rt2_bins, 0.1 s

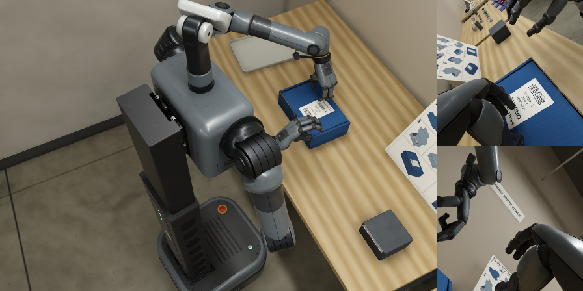R 414 -97 973, 87 -35 -36, 38 0 92, 50, tips 17 13 123, 27 80 125, 6 80 124, -16 80 120. L 570 49 930, 1 18 -98, 6 98 18, 42, tips 17 -19 123, 26 -77 125, 6 -76 125, -13 -40 67. Base. Camera -283 -660 2219, 27 47 -84, 83 -55 -5

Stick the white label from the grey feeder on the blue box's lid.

0 128 128 128 128 128 128 122 128 128 128 128 128 128 128 128 128 128 128 128 125 145 133 123 129 134 147 128 128 128 128 128 128 128 128 128 128 128 128 128 128 128
